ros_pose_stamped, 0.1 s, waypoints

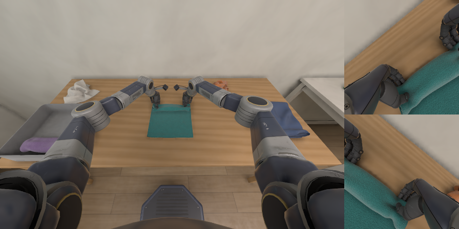R 673 -93 820, -26 7 -96, 97 7 -25, 13, tips 16 36 122, 21 63 124, 4 66 124, -13 65 122, -28 68 109. L 673 103 821, -26 -7 -96, -96 8 25, 27, tips 17 -25 124, 21 -67 125, 4 -67 125, -13 -65 122, -27 -68 109. Base. Head 0 52. Camera 110 0 1427, 62 0 -79, 0 -100 0
right_pose: {position: {x: 0.6728, y: -0.0929, z: 0.8200}, orientation: {x: -0.680, y: -0.720, z: 0.062, w: 0.119}}
right_gripper: {position: 0.0134}
right_thumb: {thumb_x: 0.0164, thumb_y: 0.0364, thumb_z: 0.1215}
right_index: {index_x: 0.0208, index_y: 0.0634, index_z: 0.1238}
right_middle: {middle_x: 0.0043, middle_y: 0.0663, middle_z: 0.1238}
right_ring: {ring_x: -0.0126, ring_y: 0.0653, ring_z: 0.1219}
right_little: {little_x: -0.0277, little_y: 0.0675, little_z: 0.1089}
left_pose: {position: {x: 0.6728, y: 0.1027, z: 0.8210}, orientation: {x: 0.677, y: -0.724, z: -0.063, w: 0.120}}
left_gripper: {position: 0.0269}
left_thumb: {thumb_x: 0.0167, thumb_y: -0.0249, thumb_z: 0.1241}
left_index: {index_x: 0.0210, index_y: -0.0666, index_z: 0.1254}
left_middle: {middle_x: 0.0039, middle_y: -0.0671, middle_z: 0.1250}
left_ring: {ring_x: -0.0126, ring_y: -0.0654, ring_z: 0.1217}
left_little: {little_x: -0.0273, little_y: -0.0677, little_z: 0.1094}
base: {forward: 0.0000, left: 0.0000, turn_left: 0.000}
head: {pan: -0.002, tilt: 0.902}

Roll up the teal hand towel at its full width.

right_pose: {position: {x: 0.6731, y: -0.0926, z: 0.8197}, orientation: {x: -0.677, y: -0.720, z: 0.075, w: 0.133}}
right_gripper: {position: 0.0000}
right_thumb: {thumb_x: 0.0164, thumb_y: 0.0437, thumb_z: 0.1196}
right_index: {index_x: 0.0208, index_y: 0.0575, index_z: 0.1229}
right_middle: {middle_x: 0.0043, middle_y: 0.0623, middle_z: 0.1241}
right_ring: {ring_x: -0.0126, ring_y: 0.0613, ring_z: 0.1220}
right_little: {little_x: -0.0278, little_y: 0.0633, little_z: 0.1089}
left_pose: {position: {x: 0.6730, y: 0.1045, z: 0.8174}, orientation: {x: 0.676, y: -0.721, z: -0.079, w: 0.131}}
left_gripper: {position: 0.0000}
left_thumb: {thumb_x: 0.0167, thumb_y: -0.0429, thumb_z: 0.1200}
left_index: {index_x: 0.0210, index_y: -0.0584, index_z: 0.1234}
left_middle: {middle_x: 0.0039, middle_y: -0.0637, middle_z: 0.1240}
left_ring: {ring_x: -0.0126, ring_y: -0.0636, ring_z: 0.1217}
left_little: {little_x: -0.0276, little_y: -0.0632, little_z: 0.1094}
base: {forward: -0.0003, left: 0.0000, turn_left: 0.000}
head: {pan: 0.000, tilt: 0.902}
